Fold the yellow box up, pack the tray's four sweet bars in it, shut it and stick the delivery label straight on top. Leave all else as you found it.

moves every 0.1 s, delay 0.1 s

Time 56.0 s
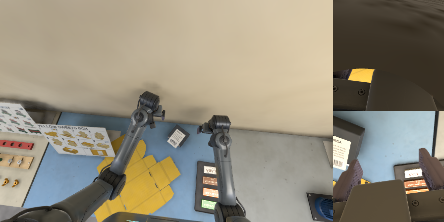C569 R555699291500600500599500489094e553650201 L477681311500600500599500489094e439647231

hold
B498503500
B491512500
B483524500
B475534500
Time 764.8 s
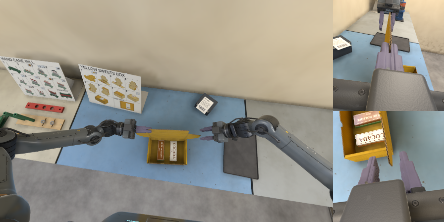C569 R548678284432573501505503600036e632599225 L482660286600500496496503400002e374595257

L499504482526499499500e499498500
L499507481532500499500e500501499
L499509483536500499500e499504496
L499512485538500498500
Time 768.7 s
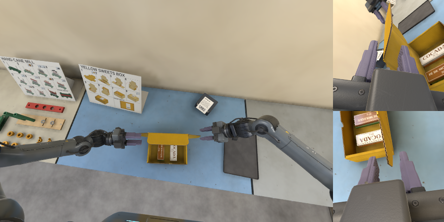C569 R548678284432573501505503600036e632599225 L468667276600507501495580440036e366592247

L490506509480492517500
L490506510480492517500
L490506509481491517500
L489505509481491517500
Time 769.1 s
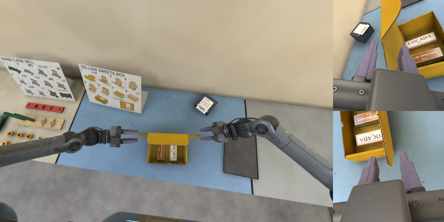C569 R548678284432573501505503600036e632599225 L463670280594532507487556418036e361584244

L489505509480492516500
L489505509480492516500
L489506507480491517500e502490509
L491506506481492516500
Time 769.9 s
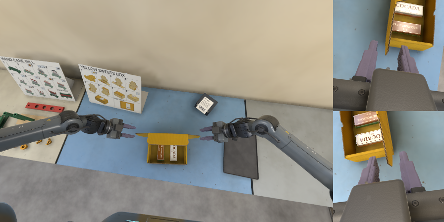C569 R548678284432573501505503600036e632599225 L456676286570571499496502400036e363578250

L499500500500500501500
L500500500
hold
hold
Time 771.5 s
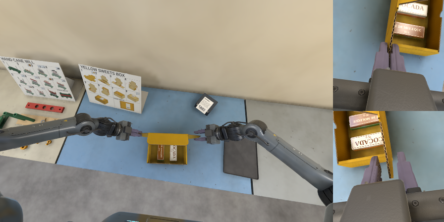C569 R541685284432573504504498600022e628605225 L464685286568573499497501400006e368584256

hold
hold
R500500500500501500500 L500500500500499500500
R499500498500505500500 L500500498500495499500
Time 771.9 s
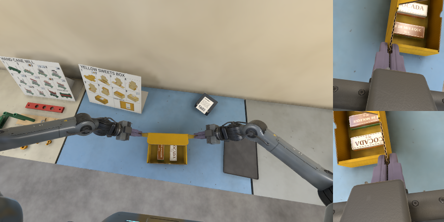C569 R541685284432573504504498600006e628605225 L464685286568573499498501400005e368584256

R499500496500510500500 L500500496500490499500
R499500493500516500500e509495480 L500500493500484500500
R498500491500521501500e510494476 L501500491500479500500
R496500489501525501500 L503501489501475499500
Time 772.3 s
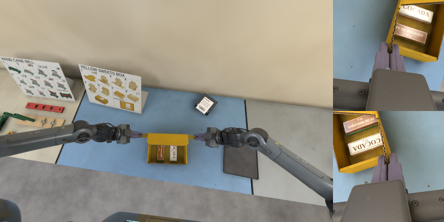C569 R541685282434573517522498597006e631604220 L464685284567573512516501401005e366585251

R494501488501528501500 L505501488501472499500e496510486
R492501488501530501500 L507500488501469498500e502517491
R490501489502531502500 L509500489502468498500e508527495
R489501490503531502500 L511501489503469498500
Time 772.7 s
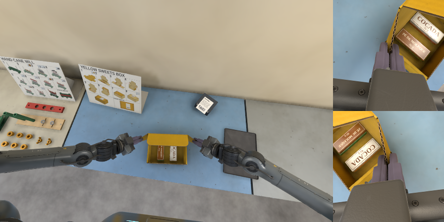C569 R539686277446572544561497579006e634603208 L465686279556572541557502418005e364589245

R488502490504531502500 L511502489503469498500
R488503491504530502500 L511503490504470498500
R488504491505529502500 L511503490505471498500e542570475
R490505491506526502500 L510505490506474497500e545568459
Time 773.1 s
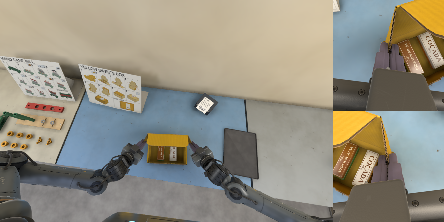C569 R535686273469568567590497544006e626615197 L470686275534568565587503451005e373609243

R491506491506523502500 L508506490506477497500e544558452
R492506493507521502500 L508506491507479498500e543548442
R491507492509520502500 L508506491509479497500e544538427
R491509490511520503500 L507509490512480496500e545527424
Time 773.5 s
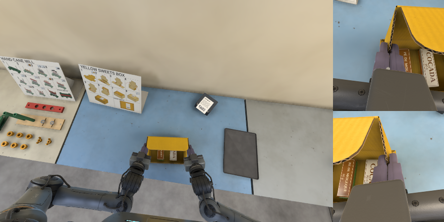C569 R531688269492560580599499511005e607632185 L474687271513560579599501483005e391633223

R493512489515516503500 L503512488515484497500e540515437
R495514488519510502500e463509478 L502514487518490497500e534508452
R498515488520505501500e470505478 L501516487519495498500e529503463
R499515487520502500500e471503481 L500516486519498499500e528502469
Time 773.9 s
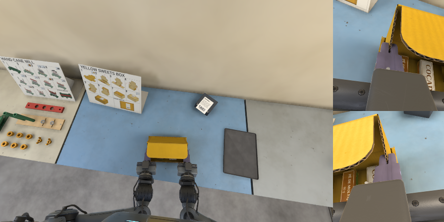C569 R529693264507539592600503492002e588639176 L475693265498538592600497503002e408641195

R500514489518501499500e469503484 L499516489518499499500e530501475
R500514491516500499500e467503488 L499515490516499500500e533502481
R500510494512500500500e472503492 L499511493511499500500e529501487
R500506496507501500522e481501495 L500507496506499500500e520500491
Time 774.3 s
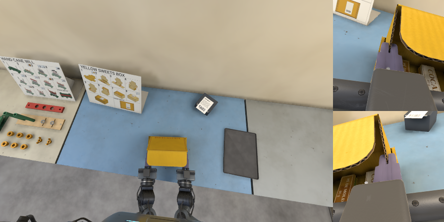C569 R528699260507515599600504492002e575641169 L475698261498515599600496502002e421642185

Re489501498 L500504498503499500500
R500501500
hold
hold
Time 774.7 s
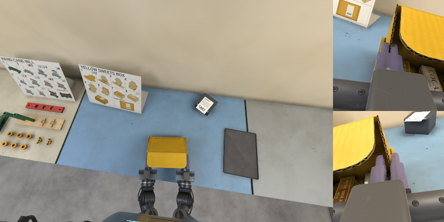C569 R529700259507509599600504492012e570641168 L475700260498509600600496503002e426642183

hold
hold
hold
R499499483
R500496468500499500500e500489475
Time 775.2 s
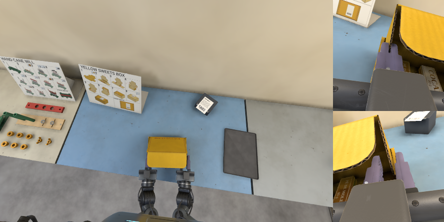C569 R528700258508509599600504492024e570641168 L475700260497509600600495503002e426642183

R516490469499495500500e526483474
R532482481498492499476
R527467500498489498500 L502500501500500499500
R509454514497487498500
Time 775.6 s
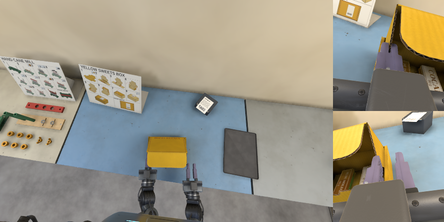C569 R537694247499511599600503500024e582634159 L475700260497509600600495503002e426642183

R491452523497487498500
R478458526498488498500
R463477527499491499500
R453499526499494499500 L500500500500500500522
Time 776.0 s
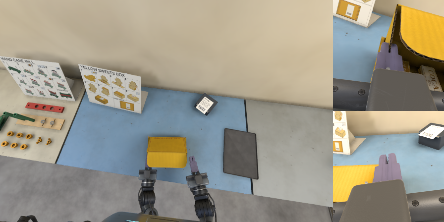C569 R531675257482516597598501518000e603627164 L475700260497509600600495503002e426642183

R456514520499496499500e470525516
R467520513499497500500 Le500499496
R483515506
R494508502
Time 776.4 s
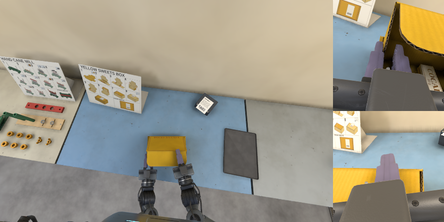C569 R514681265477517596597500523000e592636170 L475700260497509600600495503023e426642182

hold
L501500497
L501498482e503494483
L496497468499501500506e501487469
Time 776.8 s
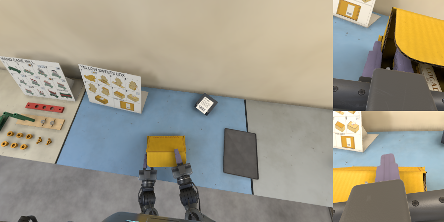C569 R513681265476517596597500524000e591637171 L475700259497509600600495503024e427642181

L476501472496501500500e481481467
L455504490492500500500e461479474
L447505512488500501500e447481491
L453505526484501501500
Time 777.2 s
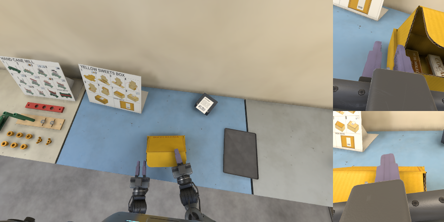C569 R514682265476517596597500524000e591637171 L462701250498518598600496503025e419634169

L468506534478502501500
L485507534471502501500
L496505537468502501500
L500503539468502501500
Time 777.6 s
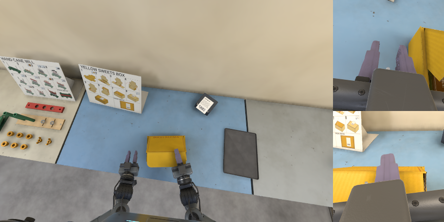C569 R514682265476517596597500524000e591637171 L451704265500552585600498502030e397629174

R501503497 L503500534468502501500
R501507494 L507496526468502501500
R501508493 L515487518470501501500
R500508493 L522479514472501501500
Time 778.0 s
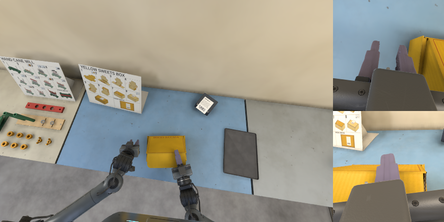C569 R514683264476517596597500524000e591636171 L453702279501585552600499499030e392631188

R500509493 L533481508477501501500
R500509493 L547490500486500501500
R500507495 L560496497493500500500
R500504497 L563499496
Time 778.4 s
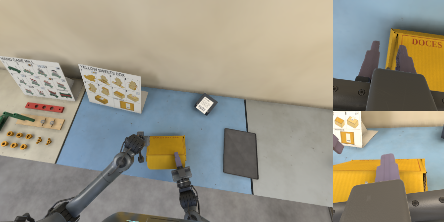C569 R514686261477517596597500524000e589637169 L470695282500596527600500498030e407641199

L563505491
L558512484
L543512484
L520506491
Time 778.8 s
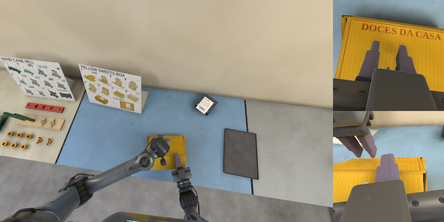C569 R514687260477517596597500524000e589637169 L496698277500597526600501498030e414644221

hold
L500501499
hold
L498501501500499500500
